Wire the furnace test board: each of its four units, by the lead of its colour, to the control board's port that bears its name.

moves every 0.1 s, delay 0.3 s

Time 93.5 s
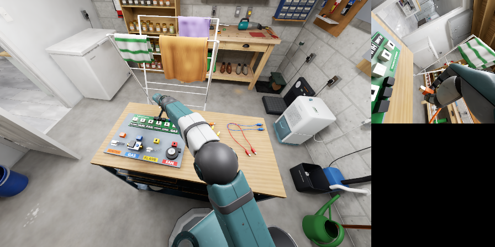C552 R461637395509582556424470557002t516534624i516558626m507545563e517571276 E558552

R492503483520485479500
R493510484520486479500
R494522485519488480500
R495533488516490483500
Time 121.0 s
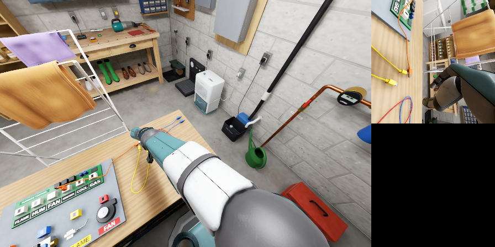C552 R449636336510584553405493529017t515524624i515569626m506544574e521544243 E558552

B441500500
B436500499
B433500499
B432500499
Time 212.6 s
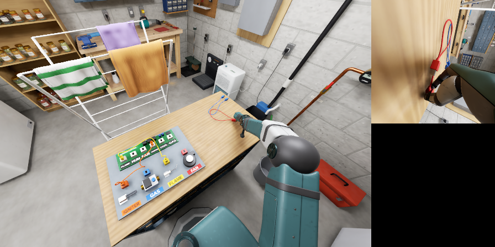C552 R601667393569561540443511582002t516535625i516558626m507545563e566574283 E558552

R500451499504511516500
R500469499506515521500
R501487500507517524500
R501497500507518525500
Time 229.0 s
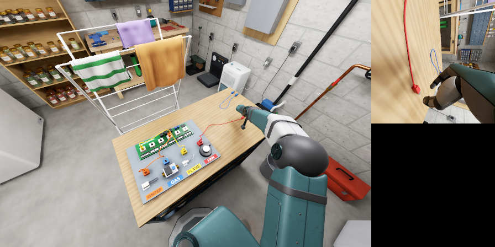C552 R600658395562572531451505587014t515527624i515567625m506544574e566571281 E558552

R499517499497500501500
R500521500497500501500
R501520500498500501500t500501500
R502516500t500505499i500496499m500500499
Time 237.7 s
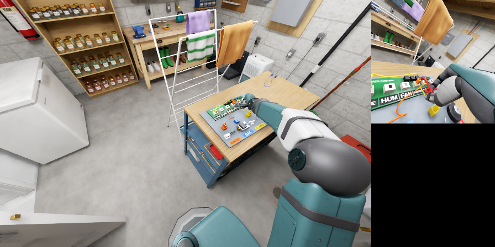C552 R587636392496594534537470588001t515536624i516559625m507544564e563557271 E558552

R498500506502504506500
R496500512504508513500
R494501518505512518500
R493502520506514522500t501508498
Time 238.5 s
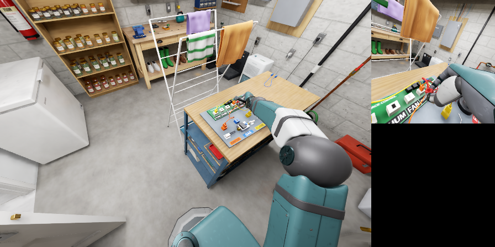C552 R584637401477587543561478576001t515535624i516559625m507544564e563562275 E558552

R492516519506513522500t502515495i503485494
R493528517505511519500
R496534512503507513500
R499531505502504506500t501512496i501487495
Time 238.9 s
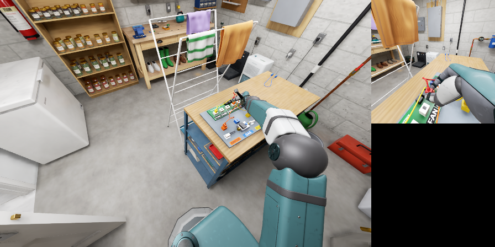C552 R579638410461572557580496560001t516536624i516559625m507545563e562568280 E558552

R500518500t501508498i500492497
Rt501506498i500493498
Ri501493498
R501500500
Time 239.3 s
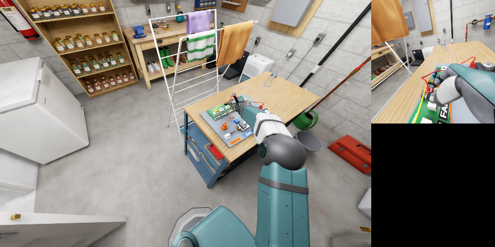C552 R577650415456563564585507552001t516536624i516559625m507545563e562578286 E558552

Rm500499501
R500503501500499498500
R500506501500498497500
R500507500
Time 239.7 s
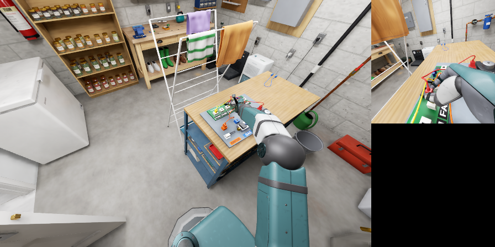C552 R578651415456563564585507552002t516536624i516559625m507545563e563579287 E558552

R501505500
R500505500
R500505500
R500505500
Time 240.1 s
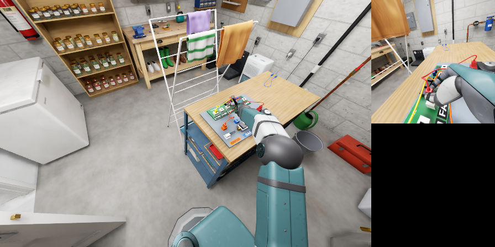C552 R578653415456564563584504554001t516536624i516559625m507544564e563580287 E558552

R500505499
Rt499507498i501492497
Rt499509498i502490497
Rt499510497i502489496m500501499
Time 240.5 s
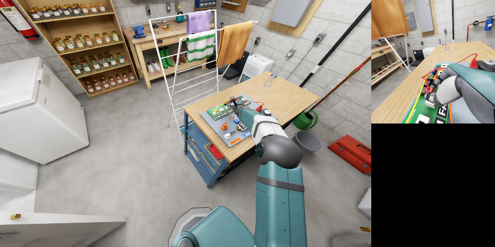C552 R578655415456564564584504554001t517536624i516559625m507544564e563582288 E558552

Rt499512496i502488496
Rt499517494i502483493
R500502499501499499500t501528488i505472487m500499501
R500503499502499498500t503535482i507466481
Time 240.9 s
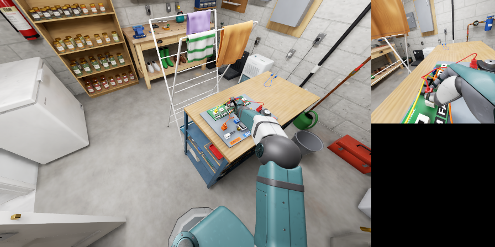C552 R578655415456564564584504554001t517536624i516559625m507545563e563581288 E558552

R500503499502499498500t503535482
R500505500i507466480m500501499
R499507500
R499509499
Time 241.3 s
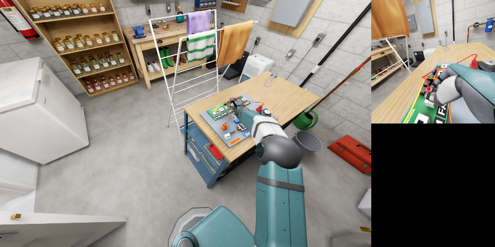C552 R578655415457563565584501554000t517537624i516558625m507544564e563581288 E558552

R499511499t503536481i507466481
R499514499
R498516499
R498516499
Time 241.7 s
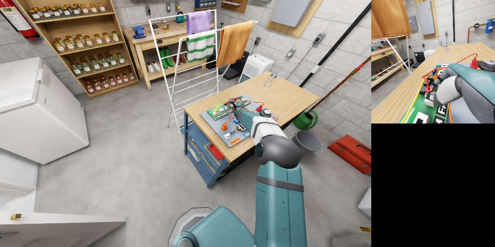C552 R578656415457563565584500555000t517537624i516558625m507545563e563582288 E558552

R498515499
R498514499
R499509499
R500504500
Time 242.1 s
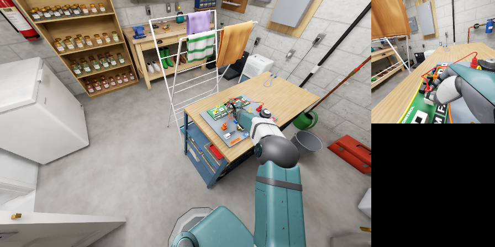C552 R577658415457562566584499555000t518538624i516559625m507545563e563583289 E558552

R500501500
R500499500
R500499500
hold
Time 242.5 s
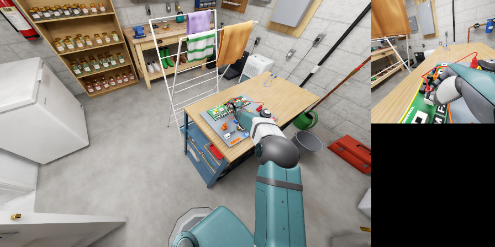C552 R578657415457563565584500555000t517538624i516558625m507545563e563583289 E558552

Rt503530485i506471485
Rt501523490i504477490m500500499
Rt501519493i504481493
Rt500512495i502487495m500499501
Rt499499499i498499498m500498507
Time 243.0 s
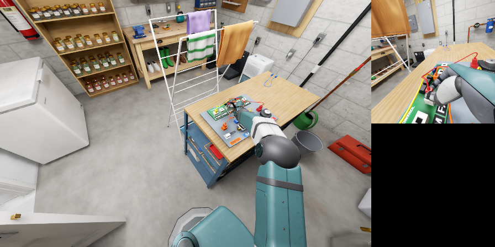C552 R578657415457563565584501555000t517537624i516559625m507545563e563582288 E558552

Rt498490500i498508500m499500508
Rt498489500i498510500m499499509
Rt498489501i498509501
Rt499495500i498504500m500499504
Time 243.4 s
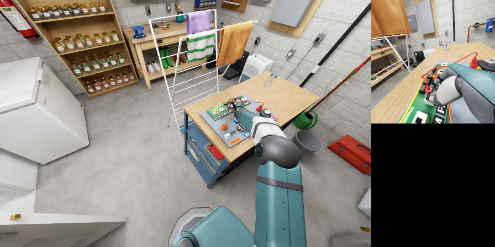C552 R578657415457563565584501555002t517535624i517560625m507544566e563582288 E558552

Rt500499500m500500502
R501498499i500499500
R503491496
R506481492500501500500
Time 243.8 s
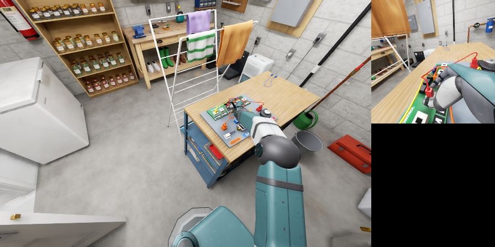C552 R578657415457563565584501555017t515525624i515569625m506543573e563582288 E558552

R507468489
R507461488500501500500
R505462491500501500500
R504469495
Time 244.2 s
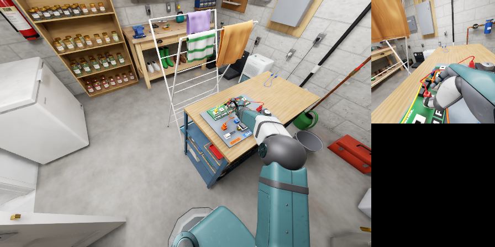C552 R579652412458563565584501554016t515525624i515569625m506543574e563579286 E558552

R502482498
hold
R500499500
hold
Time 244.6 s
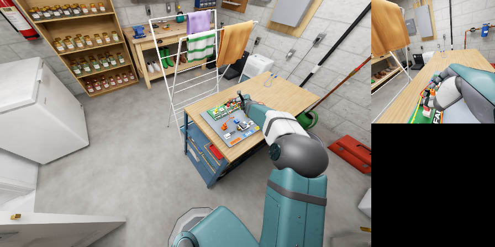C552 R581637409459563566585501553016t515525624i515569626m506543574e563568280 E558552

R498499499500499499500i500499500
R490499494498494493500t501507499i501492498m500500499
R481499488496489486500t500501500i500498500m500500501
R473498483495484480500t501509498i501490498m500500499
R469498481495482477500t499498501i499503501m500500501
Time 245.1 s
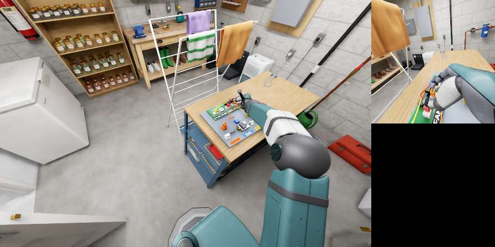C552 R581637409459563565585500553016t515525624i515568626m506543574e563568280 E558552

R467498480495480476500
R466498480495480476500
R465499480495480476500t500498500i500502500
R465499480496479476500
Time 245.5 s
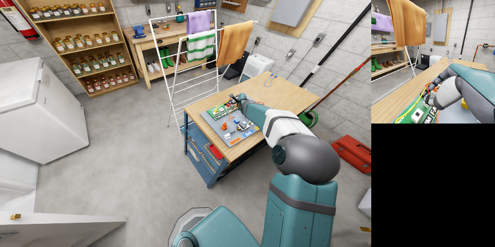C552 R572637402465577553570483570006t516531623i516561624m506543573e559562276 E558552

R466499480496479476500
R466499480497479477500
R466500480498479477500
R466500480498479477500
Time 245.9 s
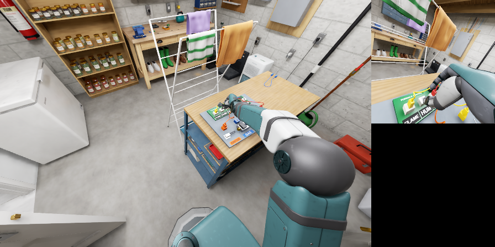C552 R557636392484591539532468589013t515527624i515566625m506543574e552554269 E558552

R466500479498479477500
R466500479499478477500
R467501479500478477500
R467501479500478478500
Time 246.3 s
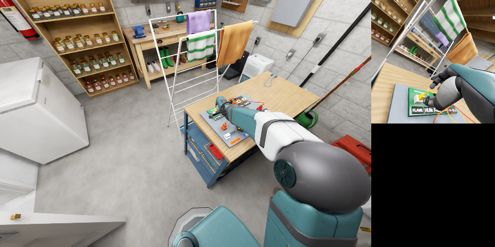C552 R546636385502594535498465594013t515527624i515566625m506543574e549550265 E558552

R467500479501478478500
R468500479501478478500
R472501481501480480500
R476502483501483484500
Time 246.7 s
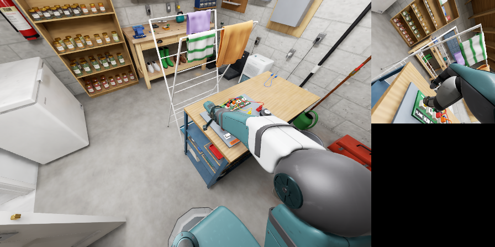C552 R533637376522590539458473587013t515527624i515566625m506543574e544546259 E558552

R482501487502487488500
R486500491501491491500
R493500495500495496500
hold
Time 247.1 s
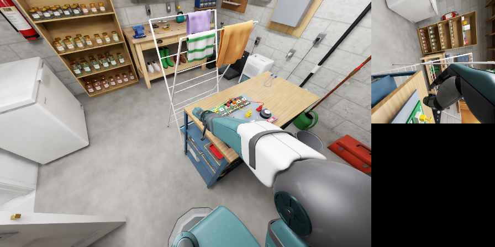C552 R522637368534580549429488569013t515527624i515566625m506543574e540544254 E558552

R499500500500500500500
hold
hold
B503500500
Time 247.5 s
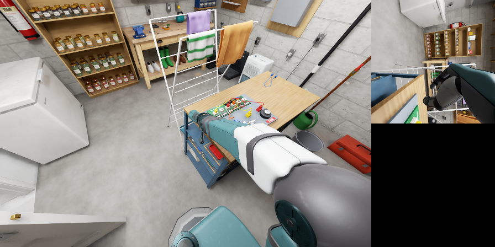C552 R519637366536577553423493563013t515527624i515566625m506543574e539543253 E558552

B508500500
R501500500 B515500500
B521500499
B527500499
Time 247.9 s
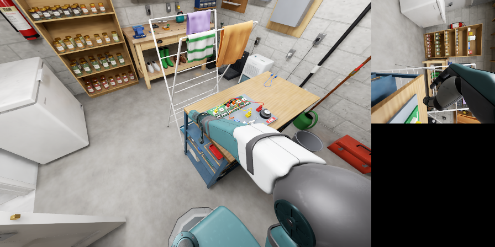C552 R519637366536577553422494563013t515527624i515566625m506543574e539543253 E558552

B533500499
B538500499
B543500499
B548500499
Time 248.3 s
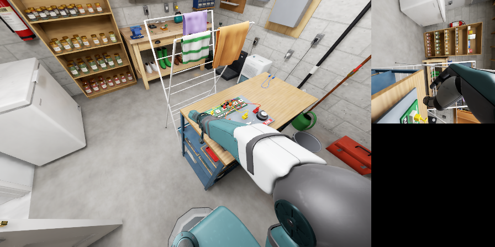C552 R519637366536577553422493563013t515527624i515566625m506543574e539543253 E558552

B553500499
B558500499
B562500499
B565500498
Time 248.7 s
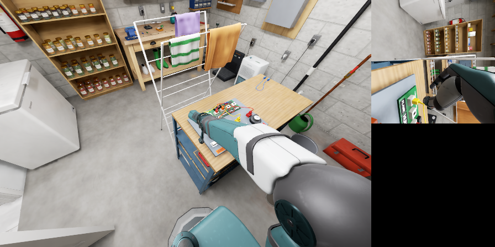C552 R519637366536577553423493563013t515527624i515566625m506543574e539543253 E558552

B568500498
B570500498
B572500498
B574500498
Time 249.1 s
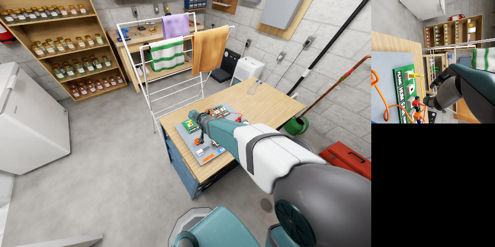C552 R519637366536577553423493563013t515527624i515566625m506543574e536543251 E558552

B576500498
B576500498
B576500498
B575500498
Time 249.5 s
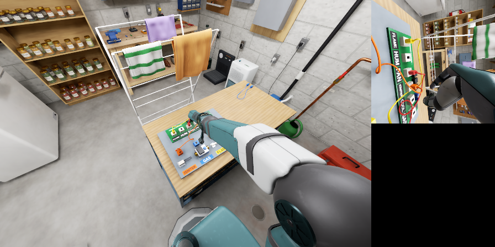C552 R519637366536577553422493563013t515527624i515566625m506543574e539543253 E558552

B575500498
B573500498
B571500499
B569500499
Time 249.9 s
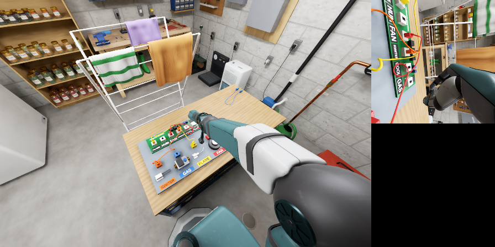C552 R518637366536577553422493563013t515527624i515566625m506543574e536543251 E558552

B566500498
B563500498
B559500498
B555500499
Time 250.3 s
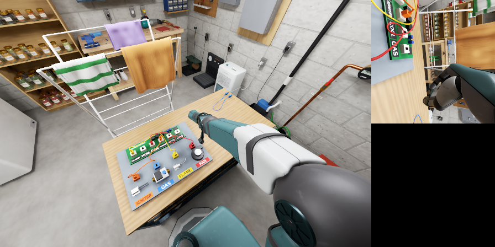C552 R518637366536577553422493563013t515527624i515566625m506543574e536543251 E558552

B550500499
B545500499
B540500500
B535500499
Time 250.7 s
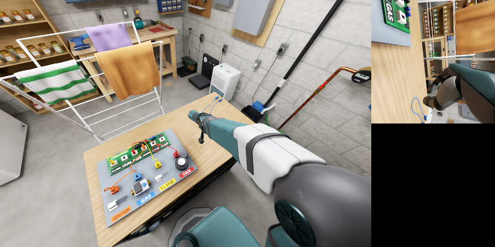C552 R518637366536577553422494563013t515527624i515566625m506543574e539543253 E558552

B529500499
B523500499
B517500500
B511500500
